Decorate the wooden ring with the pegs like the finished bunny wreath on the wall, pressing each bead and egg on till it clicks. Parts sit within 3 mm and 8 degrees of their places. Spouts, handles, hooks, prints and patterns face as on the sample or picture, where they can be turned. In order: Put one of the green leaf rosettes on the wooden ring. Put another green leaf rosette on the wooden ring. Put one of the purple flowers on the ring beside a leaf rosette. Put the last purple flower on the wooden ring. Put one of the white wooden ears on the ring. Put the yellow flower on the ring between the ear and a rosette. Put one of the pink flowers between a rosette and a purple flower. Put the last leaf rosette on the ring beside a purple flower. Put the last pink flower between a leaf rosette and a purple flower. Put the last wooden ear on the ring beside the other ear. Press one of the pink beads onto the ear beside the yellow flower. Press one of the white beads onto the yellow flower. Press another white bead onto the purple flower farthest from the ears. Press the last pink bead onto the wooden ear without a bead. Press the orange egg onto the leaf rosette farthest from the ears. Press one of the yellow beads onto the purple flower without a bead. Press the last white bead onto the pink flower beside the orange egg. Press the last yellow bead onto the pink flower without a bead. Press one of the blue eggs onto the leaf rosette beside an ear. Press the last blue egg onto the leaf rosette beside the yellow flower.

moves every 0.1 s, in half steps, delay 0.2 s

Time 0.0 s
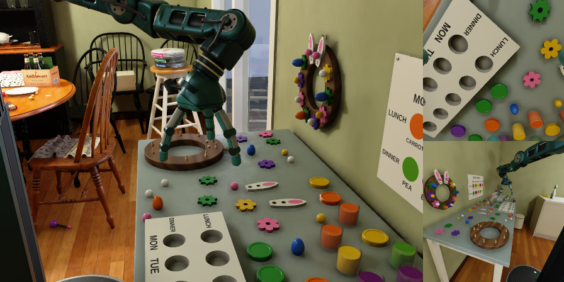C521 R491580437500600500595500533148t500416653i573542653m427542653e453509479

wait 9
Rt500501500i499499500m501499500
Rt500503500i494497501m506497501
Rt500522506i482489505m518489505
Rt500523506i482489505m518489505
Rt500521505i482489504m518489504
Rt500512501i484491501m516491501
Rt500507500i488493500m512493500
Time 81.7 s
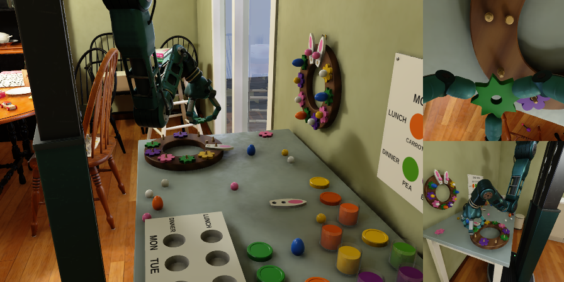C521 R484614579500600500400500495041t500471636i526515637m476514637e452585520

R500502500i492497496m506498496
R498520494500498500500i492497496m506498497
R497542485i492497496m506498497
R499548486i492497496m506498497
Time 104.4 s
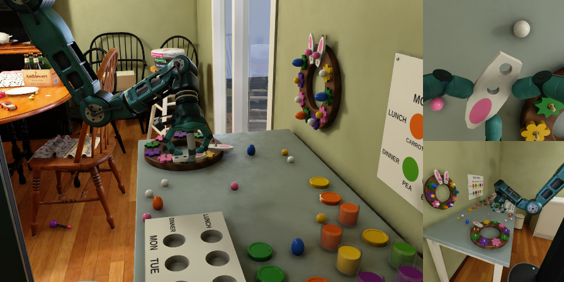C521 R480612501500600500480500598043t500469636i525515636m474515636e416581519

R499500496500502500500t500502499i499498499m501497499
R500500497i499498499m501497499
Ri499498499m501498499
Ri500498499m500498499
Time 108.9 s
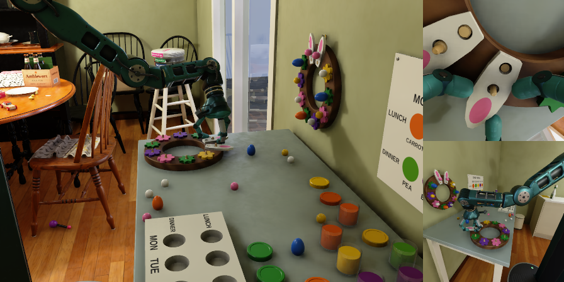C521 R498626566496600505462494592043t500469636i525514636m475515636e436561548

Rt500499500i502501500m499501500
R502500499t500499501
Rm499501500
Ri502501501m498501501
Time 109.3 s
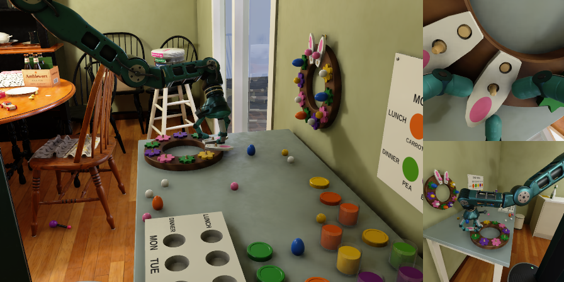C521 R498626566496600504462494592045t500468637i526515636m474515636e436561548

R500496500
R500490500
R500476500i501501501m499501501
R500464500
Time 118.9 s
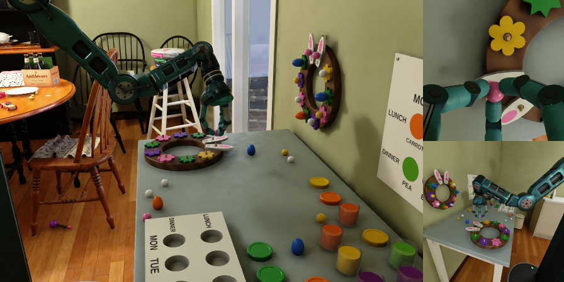C521 R499610545500600499440501580014t500486651i514508651m486508651e429571537

hold
R499500498
R500504500
R500522500
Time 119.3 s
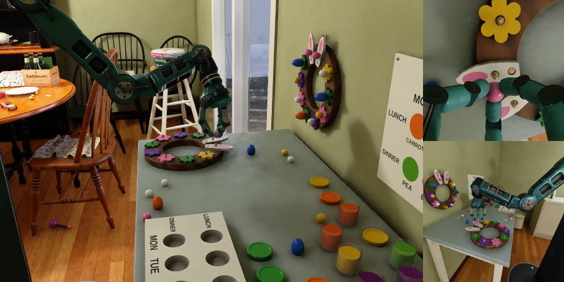C521 R499612548501600500438500579014t500486651i514508651m486508651e428571538

R499538498
R498542497500500503500
R499534498t500524485i468483475
R500530500500500500500i468483475
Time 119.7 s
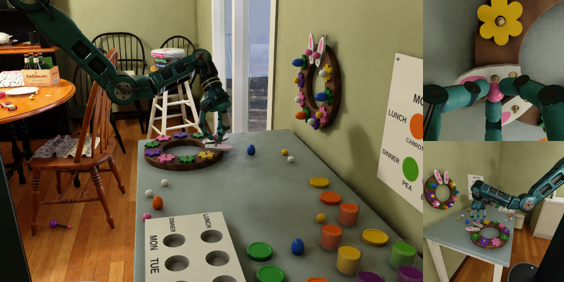C521 R499617548500600500438500579014t500486651i514508651m486508651e427572537

R498528501i468483475
R497524500i468483475
hold
R500514500
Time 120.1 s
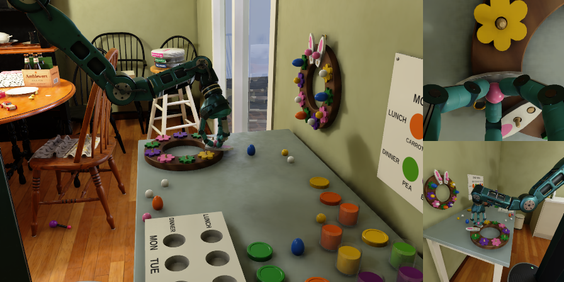C521 R499621548501600500438501579014t500486651i514508651m487508651e427572537

R500504500
R500494500
R500488500
R500488500
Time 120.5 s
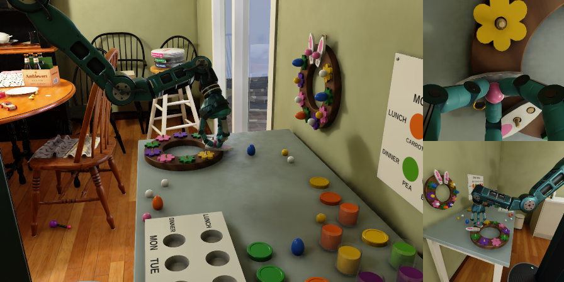C521 R499620548500600500438500579014t500486651i514508651m486508651e427572537

hold
hold
hold
hold
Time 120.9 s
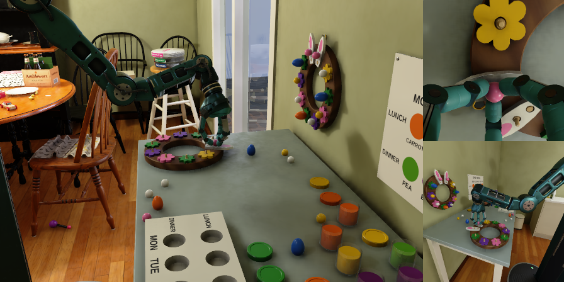C521 R499619548500600500438500579014t500486651i514508651m486508651e427572537

R500498500t500519489i475486483m524486483
R500500500t500507497i491495496m509495496
Rt500499500i501500500m499500500
R499496498t500499500
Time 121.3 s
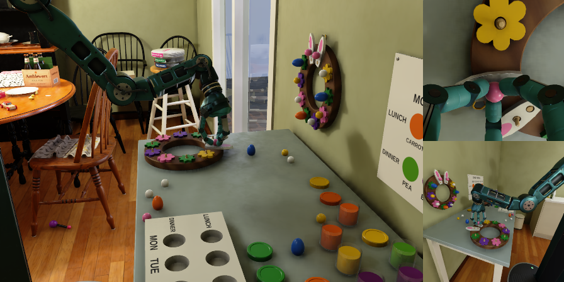C521 R499619548500600500438500579014t500486651i514508651m486508651e427572537

R499482498t500499499i501501499m499501499
R495470494t500498499i501501499m499501499
R478462469t500495500i504502500m496502500
R457464440t500494501i504502501m496502501
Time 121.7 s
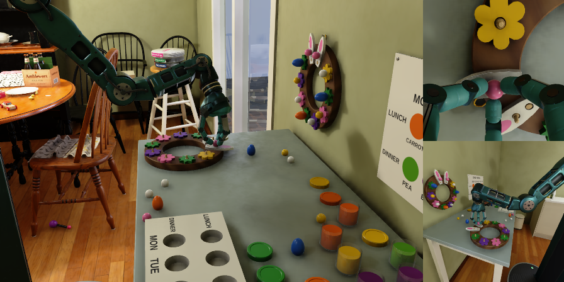C521 R499617548500600500438500579018t500484651i515509651m485509651e427572537

R439476416t500495501i504502501m496502501
R432488406t500497501
R429498403m498501501
R432500403
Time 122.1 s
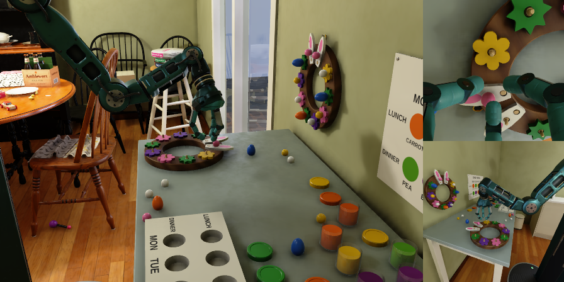C521 R489611535500600500438500579028t500478652i519511652m481511652e418579529

R432502403498498501500t500499500
R432502403
R431508405
R433516408
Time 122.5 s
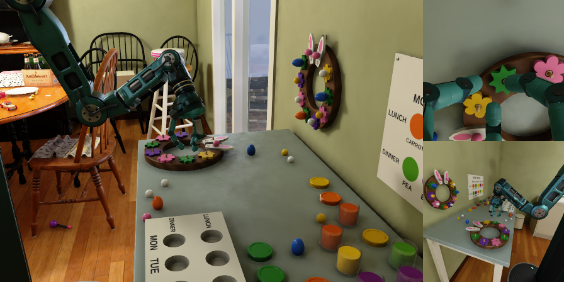C521 R475611514500600500438500578030t500477652i520512652m480512652e404585520

R447530427
R466538450
R482528476
hold
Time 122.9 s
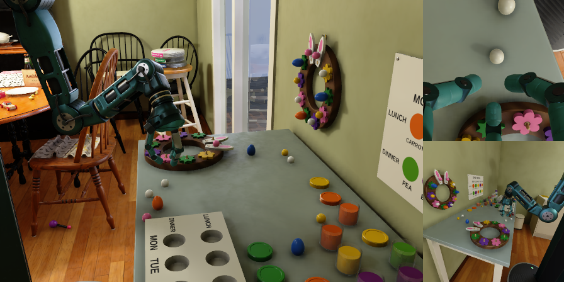C521 R463615497500600500438500578031t500476652i520512652m480512652e392587517

hold
hold
R502518499500498500500
R502538499
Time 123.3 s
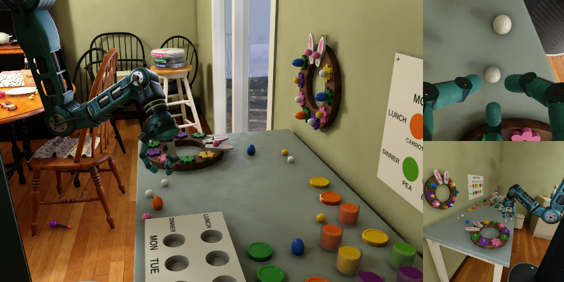C521 R461618495500600500437500578031t500476652i520512652m480512652e391587517

R500544500
R501536502
R501526502
R500520500
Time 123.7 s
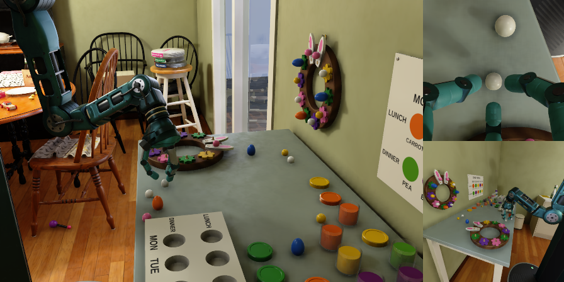C521 R462624495500600500437500577031t500476652i520512652m480512652e388588517

hold
R500504500
R500500500
hold
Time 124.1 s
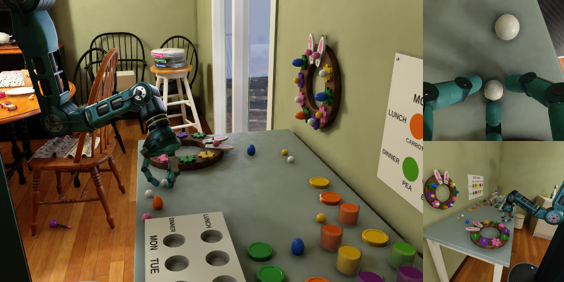C521 R462628495500600500437500577031t500476652i520512652m480512652e388588517

Rt500502500i498499500m502499500
Rt500504500i496498500m504498500
Rt500504500
Rt500504500i496498500m504498500
Rt500504500i496498500m504498500
Rt500504500i496498500m504498500
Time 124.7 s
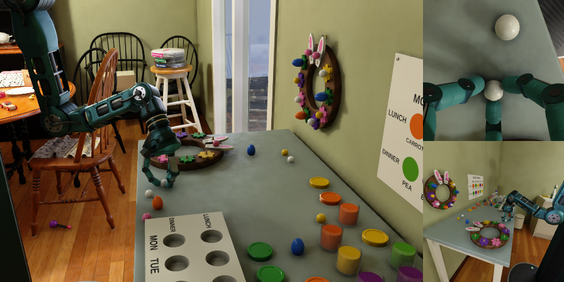C521 R462628495500600500437500577022t500480652i516510652m483510652e387588517

Rt500504500i496498500m504497500
Rt500505498i493496497m507496497
Rt500515492i480489487m520488487
Rt500524485i470483476m531482476
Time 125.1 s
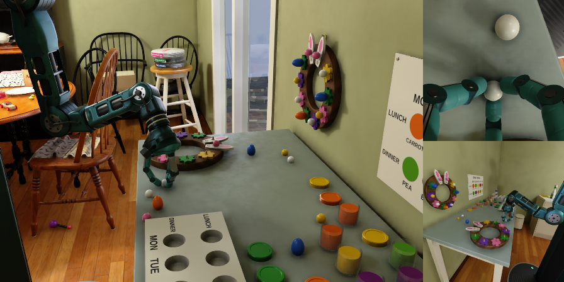C521 R462628495500600500437500577018t500483653i514508653m485509653e387588517

Rt500526483i468481473m533481473
Rm532482474
Ri469482475
Rt500524485
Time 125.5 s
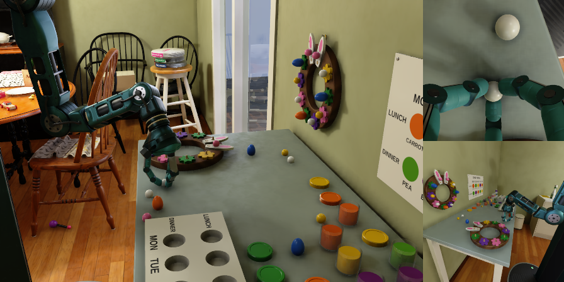C521 R462628495500600500437500577014t500485651i513507651m487508652e387588517

hold
R500496500
R500478500
R502454503
R515428517
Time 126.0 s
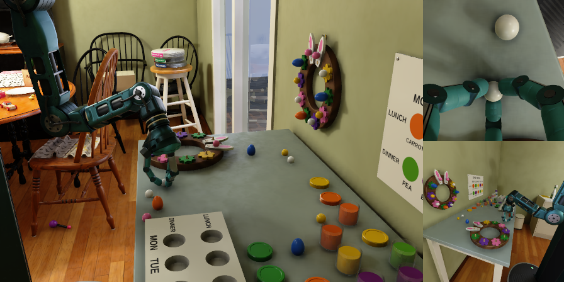C521 R462626495500600500437500577014t500485651i513507651m487508652e388588517

R526414533
R546426556
R560450575
R568476587
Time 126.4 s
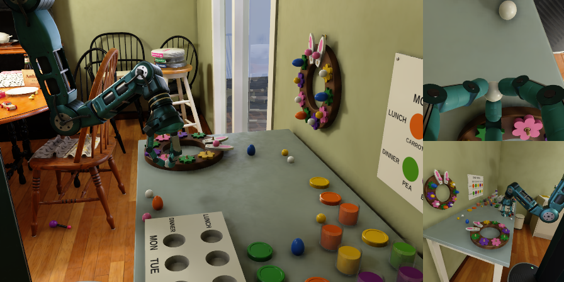C521 R467611502501600500437501577014t500485651i513507651m487508652e398586518

R573492590
R573504590
R569510588
R557518572
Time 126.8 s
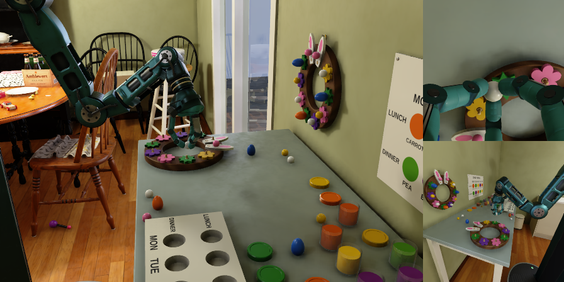C521 R481608520500600499437500578014t500485651i513507651m487508652e413581524

R540526552
R522520526
hold
hold
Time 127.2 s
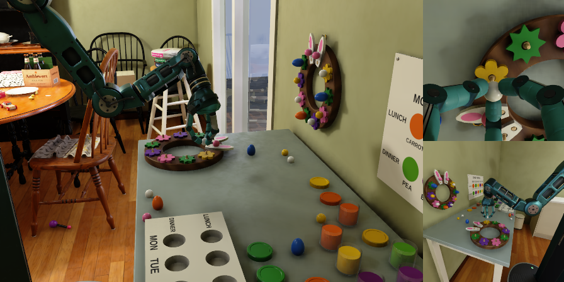C521 R490612532499600499437500577014t500485651i513507651m487508652e420578529

hold
hold
hold
R500520500502502499500
R497540500502504499500
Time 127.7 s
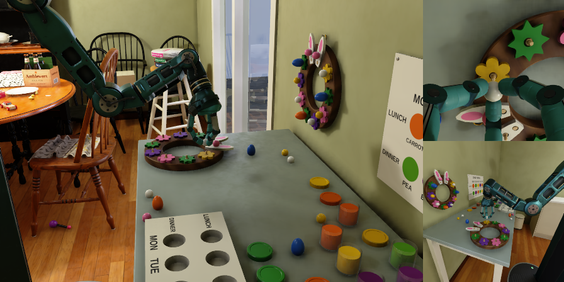C521 R490612532500600500437500577014t500485651i513507651m487508652e420578529

R497544500
R500534500
R500530500
R498528501
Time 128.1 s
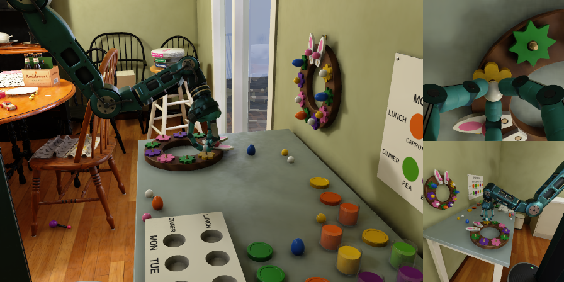C521 R490620532500600500438500579014t500485651i513507651m487508652e418579529

R497526500
R497522500
R499512498
R499504498
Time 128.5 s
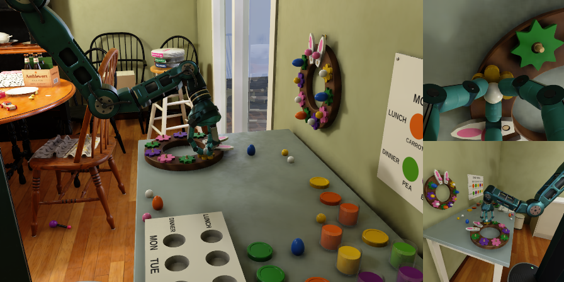C521 R491621532502600501438501579014t500485651i513507651m487508651e417579528

R499494498
R499488498
R499488498
hold
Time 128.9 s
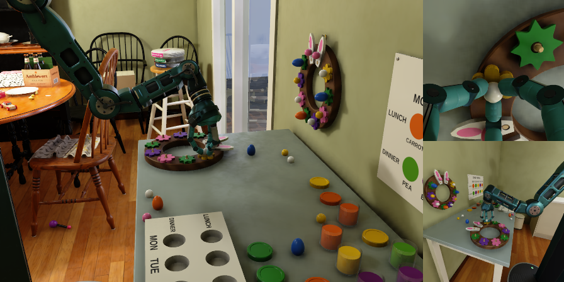C521 R490620532500600500438500579014t500485651i513507651m487508651e417579528

hold
hold
hold
R500498500t500519489i475486482m525486482
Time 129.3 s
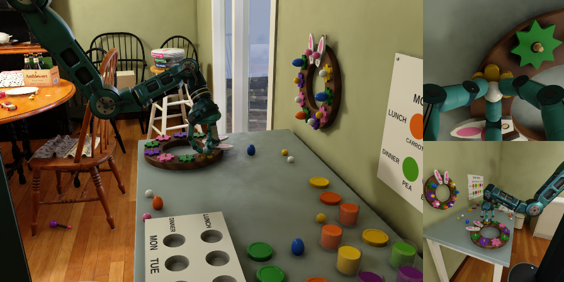C521 R490619532500600500438500579014t500485651i513507651m487508651e418579528

R500500500t500507497i491495495m509495495
R500500500t500499500i501500500m499500500
R500496500t500499500
R500482500t500499500i501501500m499501500
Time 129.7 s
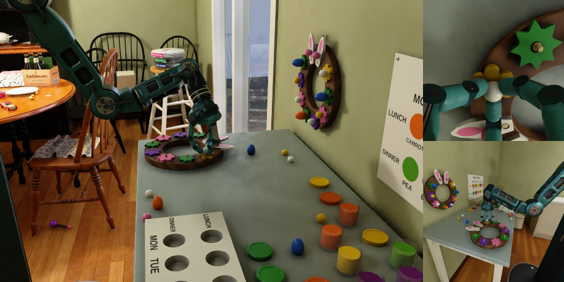C521 R490620531500600500438500579017t500483652i514508652m486508652e418579528

R494468495t500498500i501501500m499501500
R476462470t500496500i504502500m496503500
R455466441498498501500t500495500i505503500m495503500
R438476419498494501500
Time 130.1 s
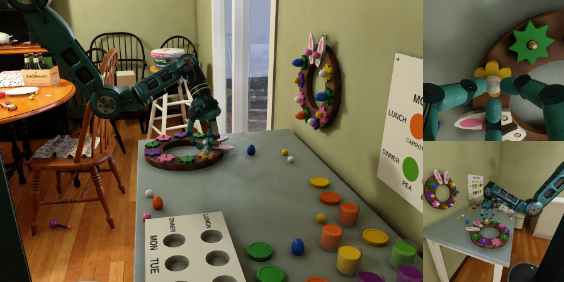C521 R488613528501600500438500579023t500480652i517510652m483510652e417579528

R431488409501494502500t500497501i503502501
R428496404501494502500m499501501
R431500405
R431502405498496501500
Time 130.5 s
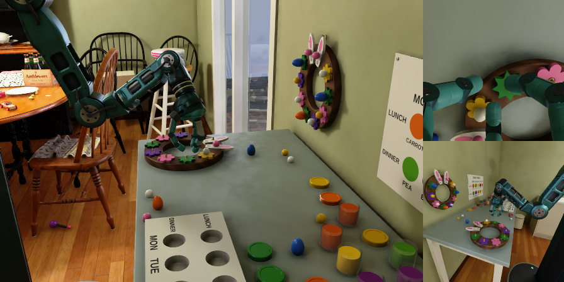C521 R475611511500600501435500576030t500477652i520512652m480512652e406584520

R432504406498494501500
R430508407498494501500
R433516411499494498500
R445528428
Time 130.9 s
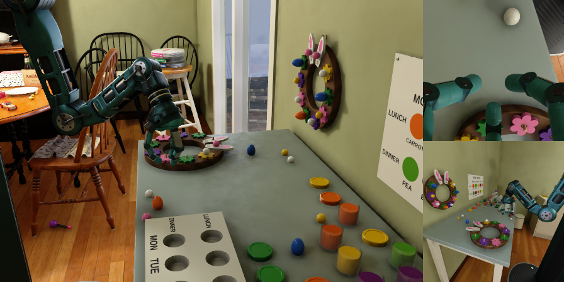C521 R461611492500600501432499574031t500476652i520512653m480512653e393587516

R465538451498496501500
R484528477
R495512494
R500502500
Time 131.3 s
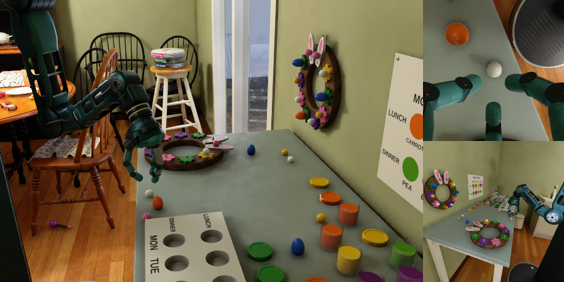C521 R453617481500600500430500572031t500476652i520512653m480512653e386588516

hold
R500502500
R500518500
R500536500
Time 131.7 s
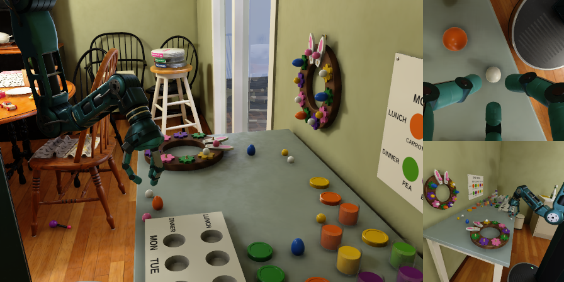C521 R453618480500600500430500572031t500476652i520512653m480512653e385588516

R500540500
R500536500
R500528500
R500520500
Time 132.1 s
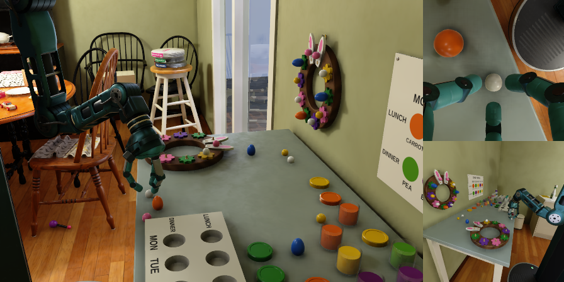C521 R453625480500600500430500572031t500476652i520512653m480512653e383588517

R500510500
hold
hold
hold
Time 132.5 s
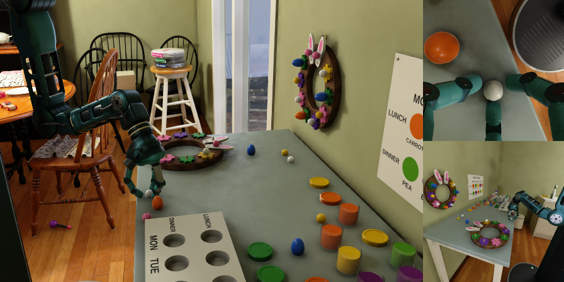C521 R453628480500600500430500572031t500476652i520512653m480512653e382588518

Rt500505500i495497500m505497500
hold
Rt500505500m505497500
Rt500505500i495497500m505497500
Rt500505500i495497500m505497500
Rt500501500i498499500m501499500
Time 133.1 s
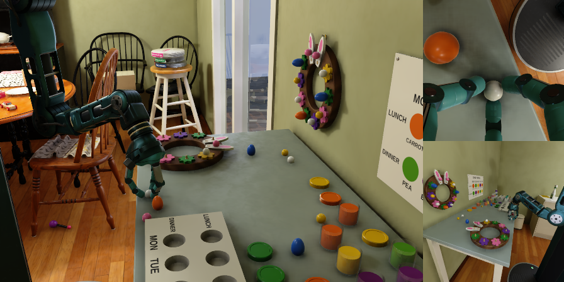C521 R453628480500600500430500572020t500481652i516509653m484509653e382588518

Rt500510495i487492492m514492492
Rt500520488i474485481m526485481
Rt500528482i466481472m534480471
Ri468481473m533481472
